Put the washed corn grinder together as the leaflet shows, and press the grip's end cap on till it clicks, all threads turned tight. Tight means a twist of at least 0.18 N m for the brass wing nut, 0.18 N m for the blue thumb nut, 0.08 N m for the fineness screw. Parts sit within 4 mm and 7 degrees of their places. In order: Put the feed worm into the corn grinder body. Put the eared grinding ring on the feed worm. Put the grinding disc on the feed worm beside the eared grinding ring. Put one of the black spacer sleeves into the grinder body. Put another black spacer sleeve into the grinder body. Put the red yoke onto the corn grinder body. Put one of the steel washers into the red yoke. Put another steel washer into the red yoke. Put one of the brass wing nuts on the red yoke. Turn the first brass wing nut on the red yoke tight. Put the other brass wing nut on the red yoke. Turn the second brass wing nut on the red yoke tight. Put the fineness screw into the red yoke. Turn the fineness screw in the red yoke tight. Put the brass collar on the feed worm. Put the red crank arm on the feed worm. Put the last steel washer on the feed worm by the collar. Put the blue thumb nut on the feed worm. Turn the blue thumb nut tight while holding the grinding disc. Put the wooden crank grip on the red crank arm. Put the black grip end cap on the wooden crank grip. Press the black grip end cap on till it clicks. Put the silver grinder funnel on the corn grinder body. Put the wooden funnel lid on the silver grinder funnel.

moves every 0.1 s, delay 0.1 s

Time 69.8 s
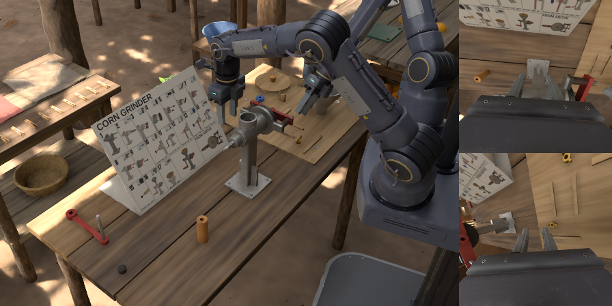C540 R556737577453585476560551561028e628626615 L496710533500600500561500579044e548621482

R524519482515492475500
R529526476514492475500
R527528479511494480500
R520527485508496487500
R512520492504498493500
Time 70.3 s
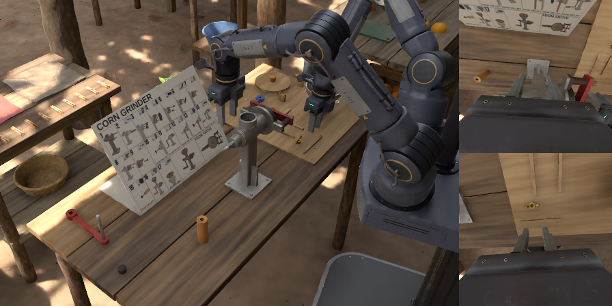C540 R568748569494600496563507578028e606630609 L496710533500600500561500579044e548621482

R505508497
hold
hold
hold
R500508500
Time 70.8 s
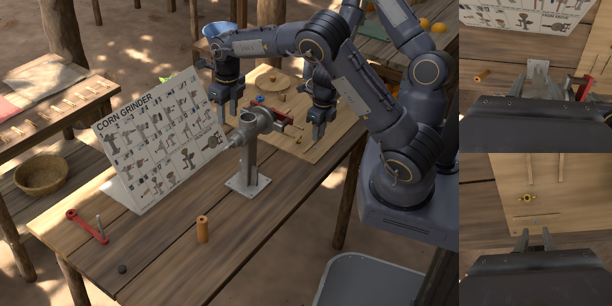C540 R571753567500600500562500579028e600634608 L496710533500600500561500579044e548620482

R500516501
R500519500
R500518500e489517503
R501517500
R501515500
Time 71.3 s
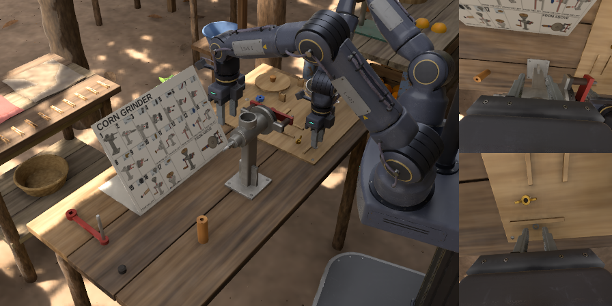C540 R571761567500600499561500579028e595640608 L496710533500600500561500579044e548621482

R500508499
R500502499
hold
R501501499500500500472
hold
hold
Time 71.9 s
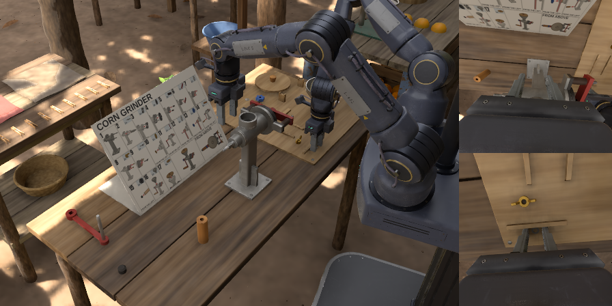C540 R571765567500600500562500579028e592643608 L496710533500600500561500579044e548621482

hold
hold
hold
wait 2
R500488499
R499473501
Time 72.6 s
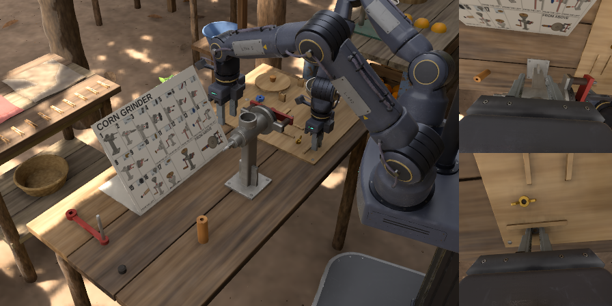C540 R571765567500600500562500579015e592643608 L496710533500600500561500579044e548621482

R496458507499499501500
R492449515498498502500
R486446524495497504500e553475511
R481446531493495505500e557482515
R479451534491492508500e553492515
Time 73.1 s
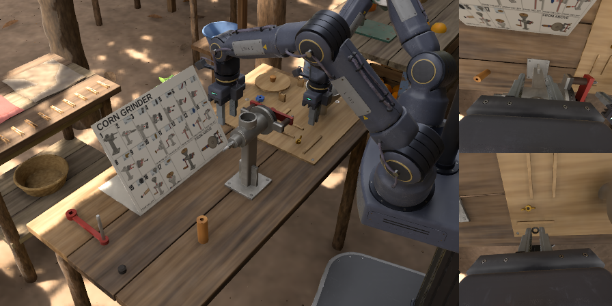C540 R566740575496600495559507581015e611628610 L496710533500600500561500579044e548621482

R477455533489489511500
R477461530486487515500
R477467526484485518500
R479475520484484521500
R481482513484484524500e532553534
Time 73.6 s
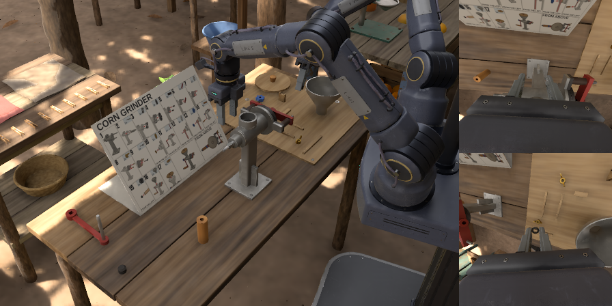C540 R554719591476592469534538586015e636630620 L496710533500600500561500579044e548621482

R483487507485485526500e530568535
R485490503485486527500e525574530
R485494497486487527500e520584524
R485496492487489527500e512586516
R484498487489491528500
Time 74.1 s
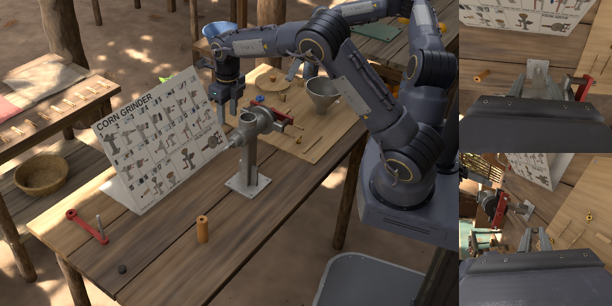C540 R545714593452561438486565575015e650664635 L496710533500600500561500579044e548620482

R484500481489492529500
R481501473490494529500
R477502466490495529500
R472501456491496526500
R468501450493498522500
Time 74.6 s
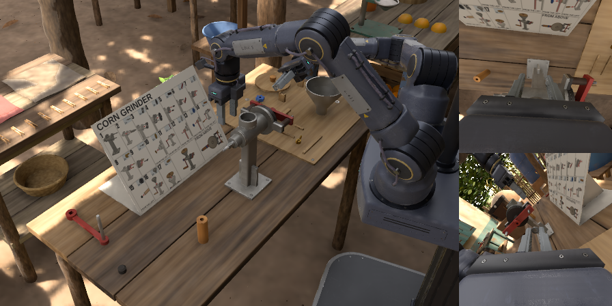C540 R534714580439517422443559558015e649706633 L496710533500600500561500579044e548620482

R472499457496500515500
R480499469497500508500
R489499483499500504500
R497499494500500501500
hold
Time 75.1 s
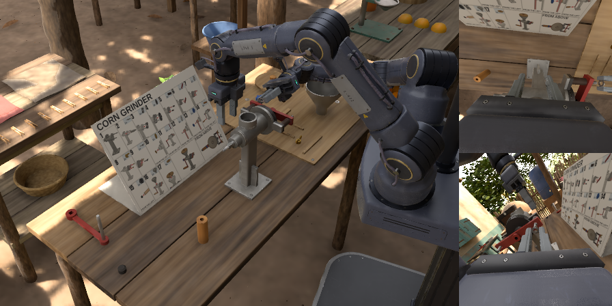C540 R523714563438500421432550553015e635726623 L496710533500600500561500579044e548620482

hold
R500497498 L501497499
R498497497
R497498495
R496499493
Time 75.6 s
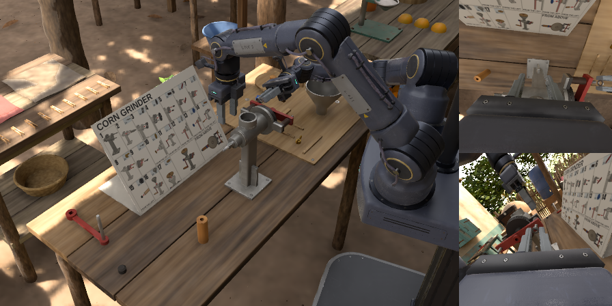C540 R522714563438500421432550553015e635725624 L496709533500600500561500579044e548620482

R495499491
R495500492
R497500495
hold
hold
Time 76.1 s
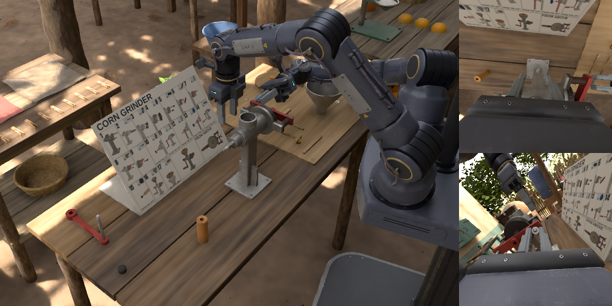C540 R520714560438500421432550553015e632725623 L496709533500600500561500579044e548620482

hold
R499499498
hold
R500498497
hold
R501498496
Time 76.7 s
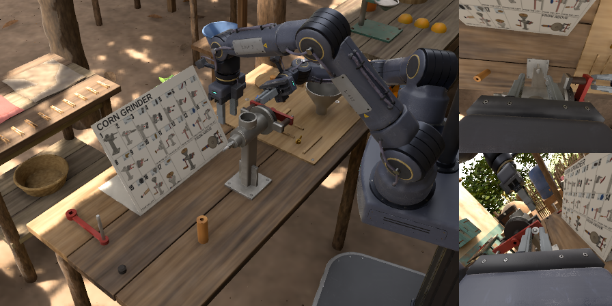C540 R520714560438500421432550553015e632725623 L496709533500600500561500579044e548620482

R501499496
hold
R501500496
R500501496
hold
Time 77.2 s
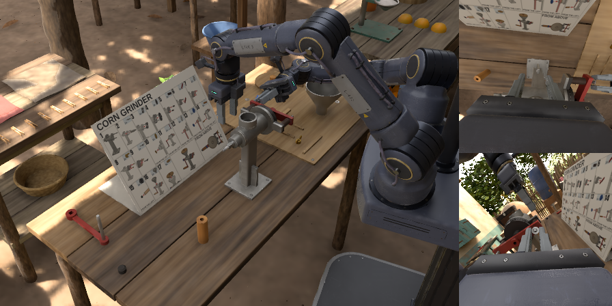C540 R520714560438500422432550554015e632725623 L496709533500600500561500579044e548620482

R499500497
R499499497
hold
hold
R500498496
hold
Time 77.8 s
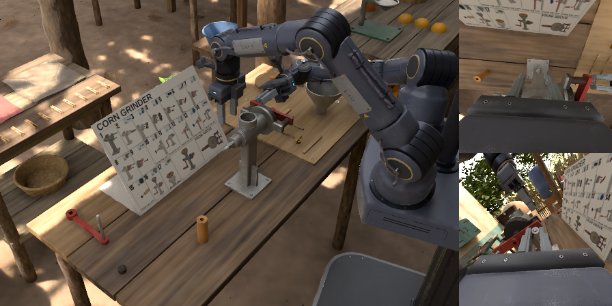C540 R520714560438500421432550553015e632725623 L496709533500600500561500579044e548620482

hold
R499499498
R499498499
hold
R500497498
R501497497
